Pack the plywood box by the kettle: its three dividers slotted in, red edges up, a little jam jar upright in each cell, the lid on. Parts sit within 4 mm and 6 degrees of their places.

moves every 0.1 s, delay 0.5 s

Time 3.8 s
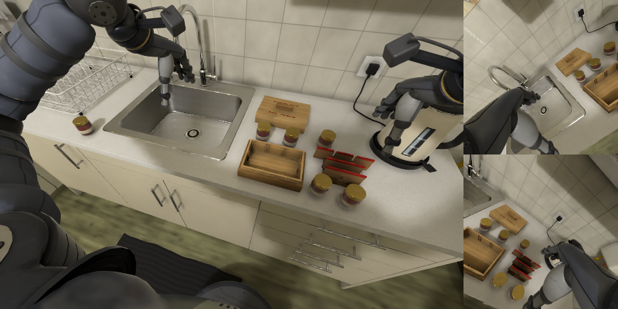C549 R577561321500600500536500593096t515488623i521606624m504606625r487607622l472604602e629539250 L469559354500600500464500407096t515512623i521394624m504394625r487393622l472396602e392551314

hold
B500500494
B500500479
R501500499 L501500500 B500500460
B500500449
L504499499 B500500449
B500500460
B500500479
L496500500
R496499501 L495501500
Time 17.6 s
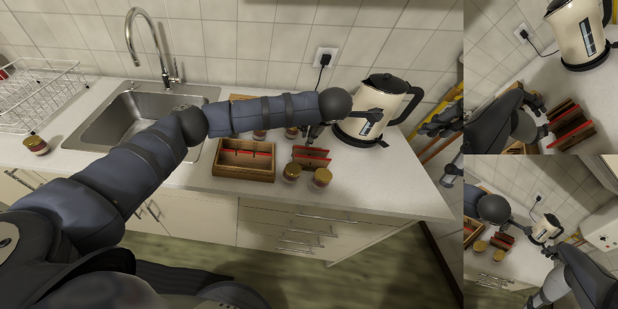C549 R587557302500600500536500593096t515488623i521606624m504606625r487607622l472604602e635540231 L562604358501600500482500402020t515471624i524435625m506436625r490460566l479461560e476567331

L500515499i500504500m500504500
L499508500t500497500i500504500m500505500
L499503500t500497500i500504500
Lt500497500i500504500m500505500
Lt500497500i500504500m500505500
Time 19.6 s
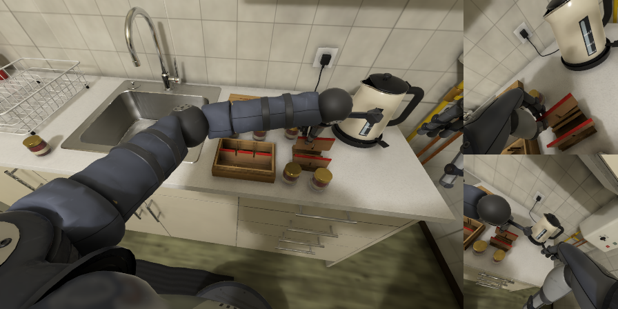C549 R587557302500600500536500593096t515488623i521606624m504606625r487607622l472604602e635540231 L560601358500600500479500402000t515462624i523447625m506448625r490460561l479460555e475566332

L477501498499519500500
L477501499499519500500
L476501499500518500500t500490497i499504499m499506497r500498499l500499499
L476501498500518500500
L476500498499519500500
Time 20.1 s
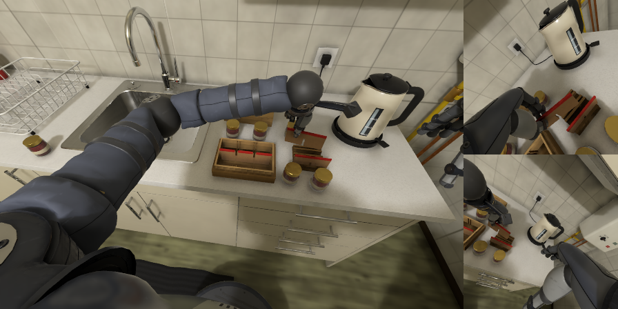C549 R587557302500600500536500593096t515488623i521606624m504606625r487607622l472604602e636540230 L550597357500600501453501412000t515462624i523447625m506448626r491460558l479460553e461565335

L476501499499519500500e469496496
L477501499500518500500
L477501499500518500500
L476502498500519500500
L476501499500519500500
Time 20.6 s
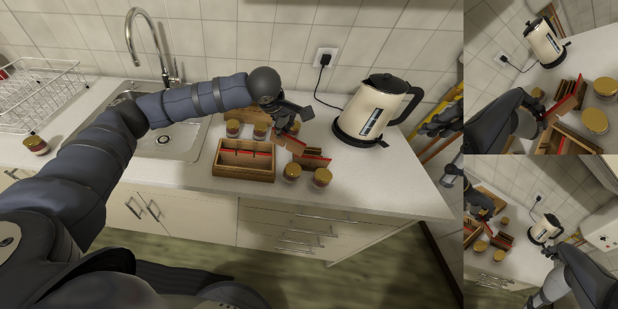C549 R587557302500600500536500593096t515488623i521606624m504606625r487607622l472604602e636540230 L538597356500600501425500433000t515462624i523447625m506448626r490457556l478458551e442566335

L476501499499519500500
L476501499499518499500
L476502498500518499500
L476503498500519499500
L477503499500518499500
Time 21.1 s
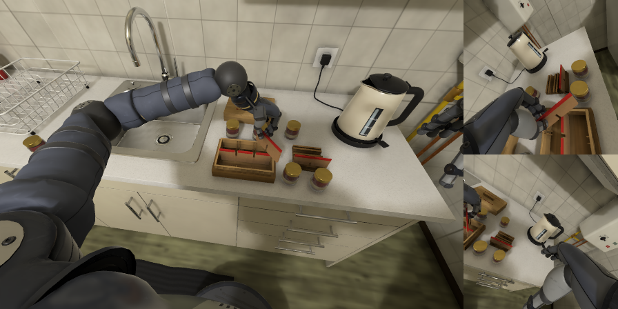C549 R587557302500600500536500593096t515488623i521606624m504606625r487607622l472604602e635540230 L525598356500600501407500463000t515462624i523447625m506448626r490457556l478458551e426566332

L479503499500517499500
L483502499500513498500
L488501499500509499500
L494500500500505500500
hold
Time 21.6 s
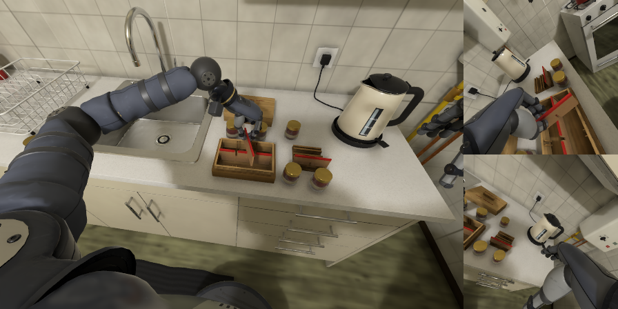C549 R587557302500600500536500593096t515488623i521606624m504606625r487607622l472604602e636540231 L512599355502600500400502496000t515462624i523447625m506448626r490457556l478458551e416567328

hold
hold
L501505506497503500500
L502509513494505500500
L503510516493505500500
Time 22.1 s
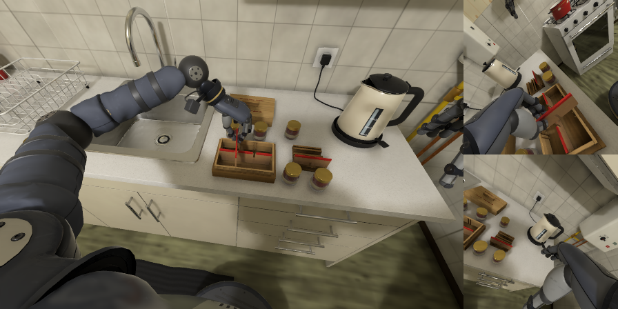C549 R587557302500600500536500593096t515488623i521606624m504606625r487607622l472604602e636540231 L506600355504600500401504514000t515462624i523447625m506448626r490457556l478458551e411567326

L502509515494505501500
L501509509
L500509503
L500507502500500500500t499490496
L500505504
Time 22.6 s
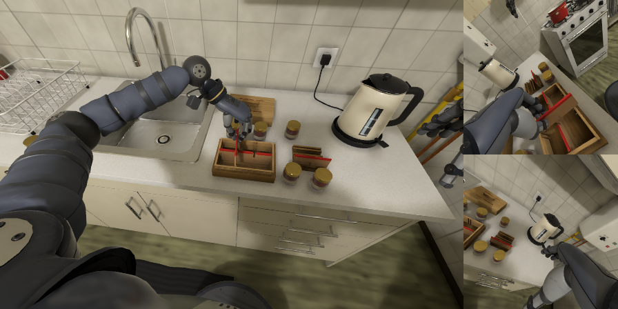C549 R587557302500600500536500593096t515488623i521606624m504606625r487607622l472604602e636540231 L506602358504600494402505519000t515462624i523447625m506448626r490457556l478458551e415569327

L501504504
L501505502
L500508498504500499500e493500497
L499512496507500499500
L498516496508500499500
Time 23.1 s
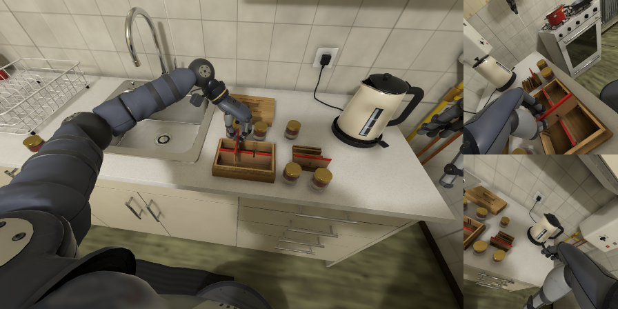C549 R587557302500600500536500593096t515488623i521606624m504606625r487607622l472604602e636540231 L507606362503599489403505522000t515462624i523447625m506448626r490457556l478458551e420571329

L499519498506500499500
L500516499503500499500
L500511500
L500506500
hold
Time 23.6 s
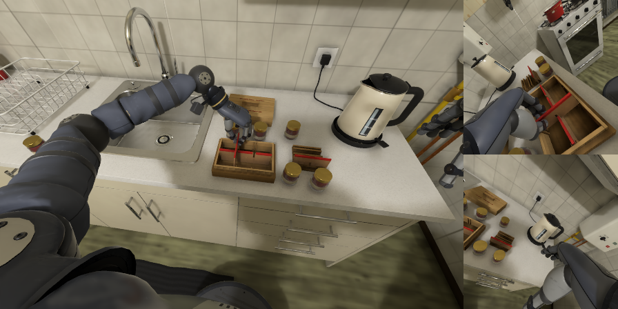C549 R587557302500600500536500593096t515488623i521606624m504606625r487607622l472604602e636540231 L507611362504600496403504522000t515462624i523447625m506448626r490457556l478458551e418571328

hold
hold
Lt500492498i499503499m500504498
L500500500t500497499i500501499m500501499
L500499500t500501500i500499500m500499500
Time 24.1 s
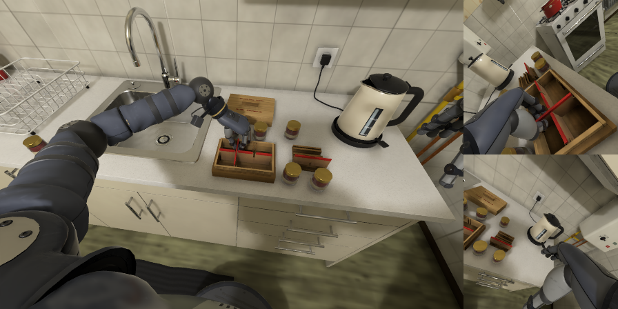C549 R587557302500600500536500593096t515488623i521606624m504606625r487607622l472604602e636540231 L507617361505600500403505523000t515462624i523447625m506448625r490457556l478458551e416574326

L500497500t500502500i500498500m500498500
L500488500t500503500i500497500m500497500
L500476500501499500500t500504500i500496500m500496500
L504466499500496500500t500505500i500494500m500492500r500500503l500500503
L509463497500492501500t500502500r500501504l500501503
L515472496500487501500t500503500i500494500m500493500r500503505l501502506
L520486495500484500500r500502505l500501503e504492504
L521496495499482500500r500501505l500500503e505494504
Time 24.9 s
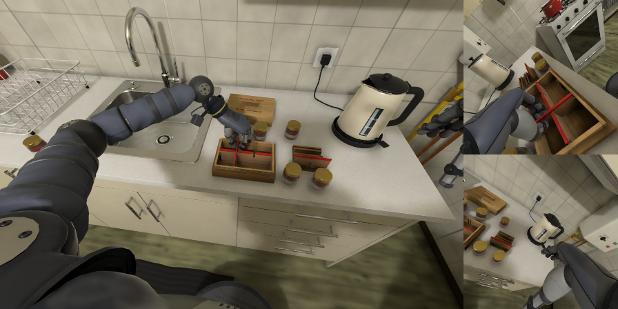C549 R587557302500600500536500593096t515488623i521606624m504606625r487607622l472604602e636540230 L507615361505600500403505523005t515465624i523445625m506446625r490457556l478458551e416573326

L521501495499482500500r500499503l500500502
L521502495500482500500r500500502
L521502495500482500500
L521502494499481500500r500500501l501500501
L521502494499481500500
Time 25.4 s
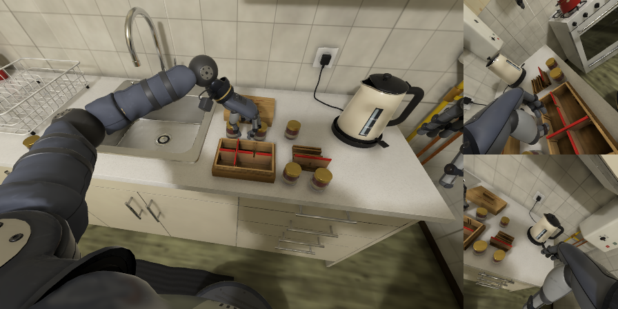C549 R587557302500600500536500593096t515488623i521606624m504606625r487607622l472604602e635540231 L512600360504600501400504505018t515470624i523436625m506436625r490460562l478460556e417568329

L521502495500482501500l500501501
L522502495500482501500l500501501
L521502495500481500500
L521502495500481500500
L521502495500482500500
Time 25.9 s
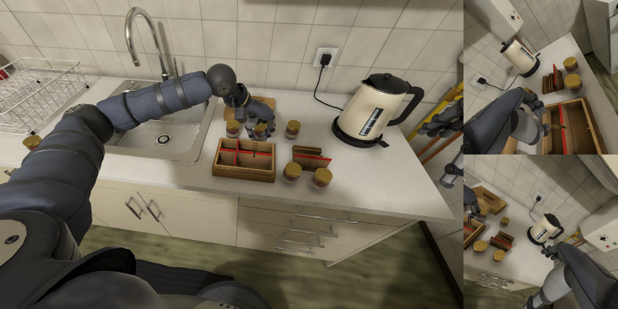C549 R587557302500600500536500593096t515488623i521606624m504606625r487607622l472604602e635540231 L524601357503600501404503471020t515470624i523436625m506435625r490460565l478460559e423567331

L521502495500482500500
L521502495500481500500e531500503
L521502495499481500500e533499502
L521502495499482500500e533499501
L521502494500482501500e535501499
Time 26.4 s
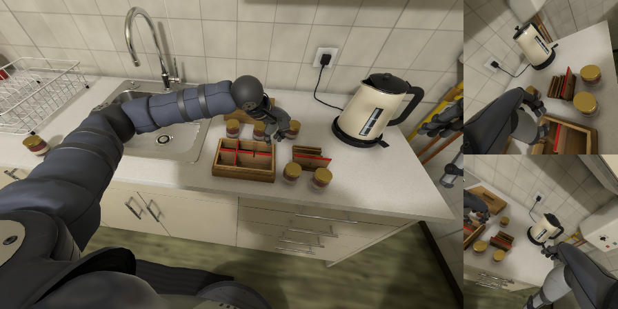C549 R587557302500600500536500593096t515488623i521606624m504606625r487607622l472604602e635540231 L535602354502600501420502441020t515470624i523436625m506435625r490460566l479461560e435568334

L521501494500482501500e537501497
L521502495500482500500e537500495
L520502495500483500500
L519502495500484501500
L515502496500487501500
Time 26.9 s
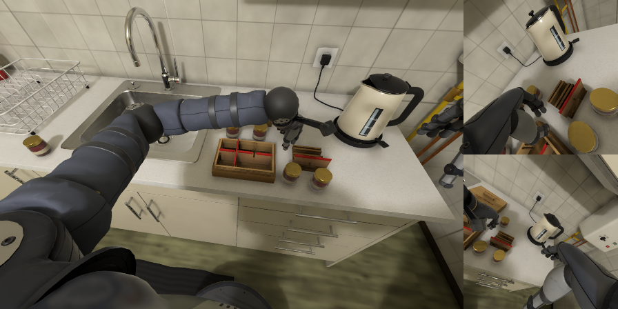C549 R587557302500600500536500593096t515488623i521606624m504606625r487607622l472604602e635540231 L546604352501600500444501417020t515470624i523436625m506435625r490460566l479461560e452569335

L510501497500491500500
L505500499500495500500
L501500500
hold
hold
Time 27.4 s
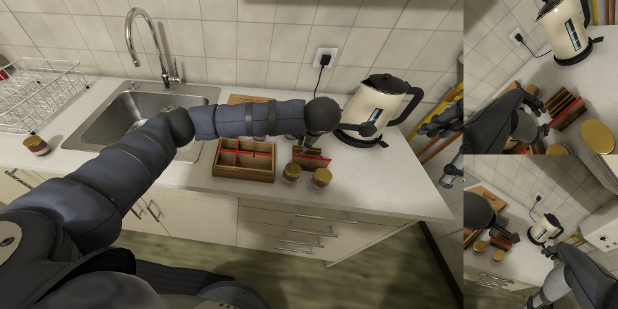C549 R587557302500600500536500593096t515488623i521606624m504606625r487607622l472604602e635540231 L557605349500600500474500404020t515470624i523436625m506435625r490460566l479461560e471570332

L500509500
L500518500
L500521501
L500519501t500497501i500502501m500504500
L499518500t500496501i500503501m500505500
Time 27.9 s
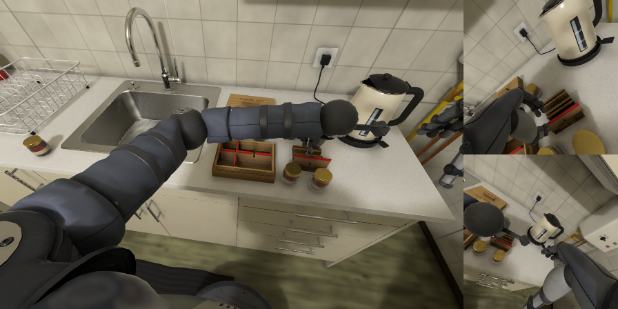C549 R587557302500600500536500593096t515488623i521606624m504606625r487607622l472604602e636540230 L560605348500600500482500402020t515470624i523436625m506435625r490460566l479461560e476569331

L500514500500500499500t500495500i500504500m500505500
L500508500t500494500i500506500m500505500
Lt500494500i500506500m500505500
Lt500495500i500506500m500505500
Lt500494500i500507500m500506500
